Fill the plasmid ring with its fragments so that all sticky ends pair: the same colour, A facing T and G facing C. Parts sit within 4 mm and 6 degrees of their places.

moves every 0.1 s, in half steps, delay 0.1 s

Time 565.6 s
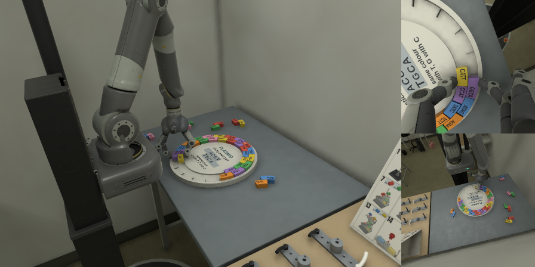C528 R459669527497599487400498505043t500465675i530606672m500532678r470606672e459513491

hold
R500504500t500505499i500501499m500492498r500501499
Rt500499500i500501500m500499500r500501500
Rt500498500i500501500m500501500
Rt500497500m500502500r500502499
Rt500495500m500503499
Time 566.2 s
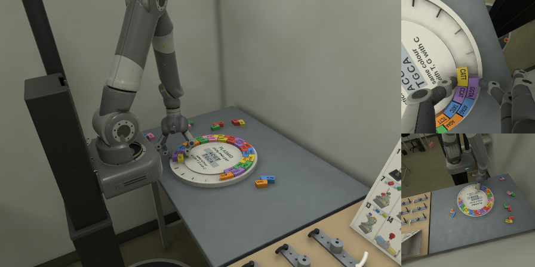C528 R459669527497599487400498505046t500465675i530605672m500534678r470605672e459513491

R500500500t500490501i500505497m500508500r500506496
R500494500t500483501i500508495m500514500r500511492
R502486501t500483501i500514490m500510500r500509493
R503476502t500492500i500509493r500509493
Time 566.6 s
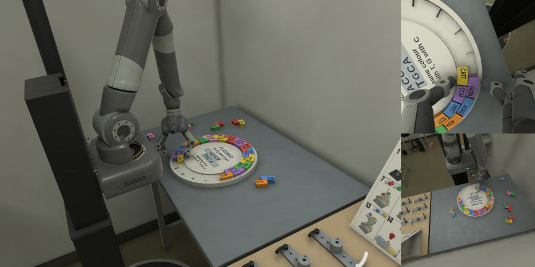C528 R459669527497599487400498505061t500457676i530609670m500541678r470610669e459513491

R509470508t500499500r500509492
R525468526500498500500i500505496r500509493e490492490
R543474545502494501500i500506495
R562484565504492500500t500502500i500505496
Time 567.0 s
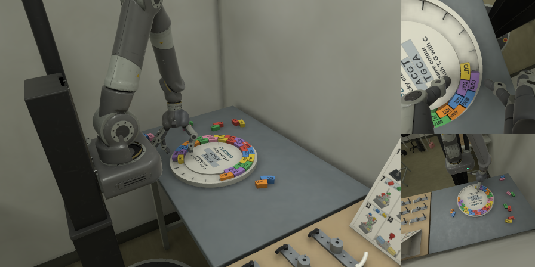C528 R462663530497599487400498504074t500449676i530615665m500547678r470621660e456511487

R574492577504492500500i500505496r500501499
R580498582503492499500t500501500i500505496
R582500586504492500500i500505496
R581500588505492499500i500504496
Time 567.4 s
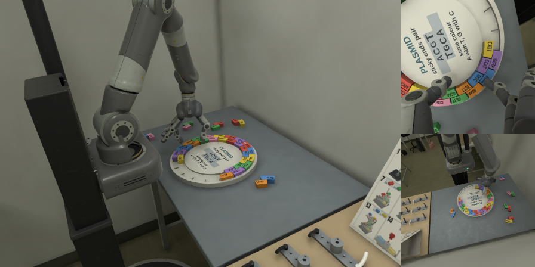C528 R477660546497599489400497498073t500451676i530621661m500547678r470624657e465516492

R582500586505490499500
R582500586505490499500
R582500586505492499500
R582500586505492499500
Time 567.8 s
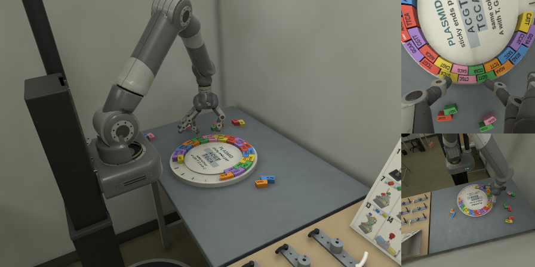C528 R495660565497600492400496491073t500451676i530624657m500547678r470625657e476526499

R581500588507490500500
R582502586507490500500
R582502586505492499500
R579506584505492499500
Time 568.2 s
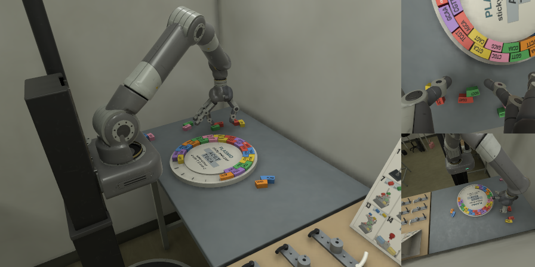C528 R514661584497600495401496484073t500451676i530625657m500547678r470625657e486540509

R573512578505492499500
R562520565505492499500
R547526550
R531524534504498498500
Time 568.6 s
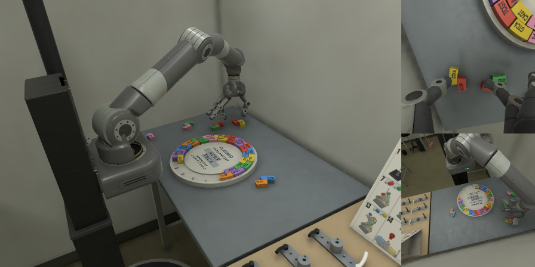C528 R529663601496600498403496478073t500451676i530625657m500547678r470625657e490559520

R516520521504498498500
R508510509
R502504504
hold
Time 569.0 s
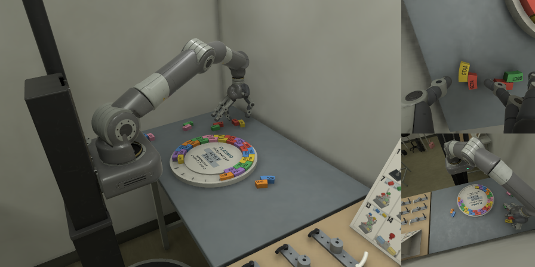C528 R534667606497600499403497476073t500451676i530625657m500547678r470625657e491568525

R500500500
hold
hold
hold
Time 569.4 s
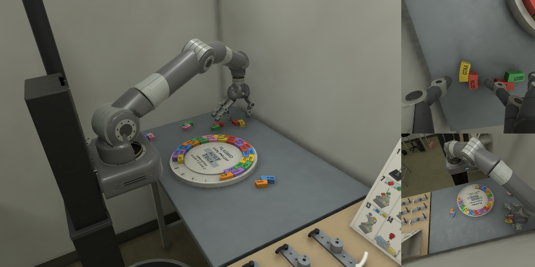C528 R534668606498600500403498476073t500451676i530625657m500547678r470625657e491567524

R498510499500498500500t500505500m500495500
R498520499
R498526499t500505500m500495500
R498522499t500505500m500495500
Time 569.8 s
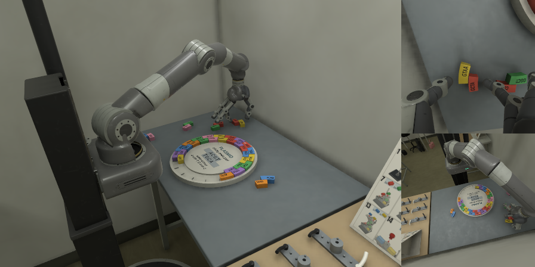C528 R534671606498600499403497475066t500454676i530625657m500543678r470625657e491568525

R498516499t500505500m500495500
R500510500t500505500m500495500
Rt500505500m500495500
Rt500505500m500495500
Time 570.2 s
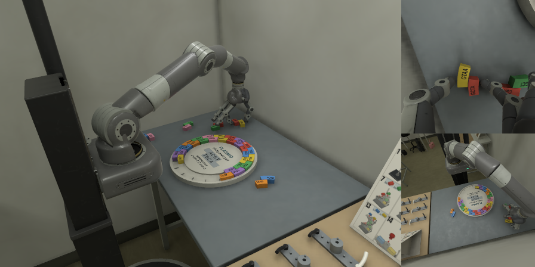C528 R534674606498600499403498475056t500459676i530625657m500538678r470625657e492570525

Rt500505500m500495500
R500498500t500505500m500495500
R500490500t500505500m500495500
R498478499t500502499m500498499
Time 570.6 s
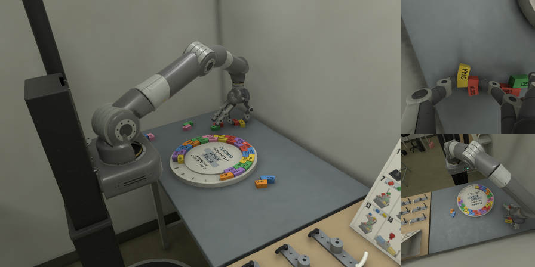C528 R534673606498600499403498475047t500463676i530625657m500533678r470625657e492570525

R498462496500502500500t500505499i500497503m500492498r500497503
R494452490500510500500t500508498i500493506m500486496r500493506
R484452475500528500500t500510498i500493506m500484496
R474458457500544500500t500511497i500492506r500492506
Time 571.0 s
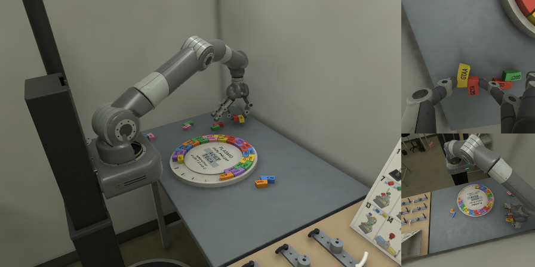C528 R533665605498600500402498482044t500464676i530621660m500532678r470621660e491565523

R461472439499564502500i500492506r500492506e472410464
R453486425499580502500i500492506r500492506e462406462
R449494420500586500500i500492505m500485496r500492505e459412458
R446498416499588502500i500492505r500492505
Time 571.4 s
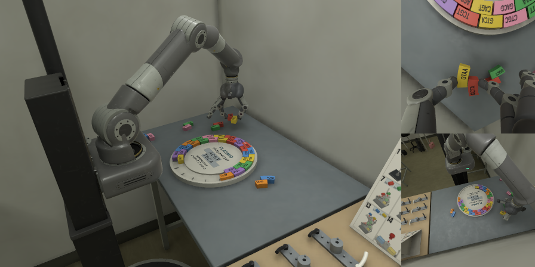C528 R524660591498600501406498533044t500465676i530612667m500532678r470612667e485546515

R446500416499590502500t500510498i500492505r500492505
R446500416499590502500i500492505r500492505
R445498418499588502500i500492505r500492504
R445498418499588502500
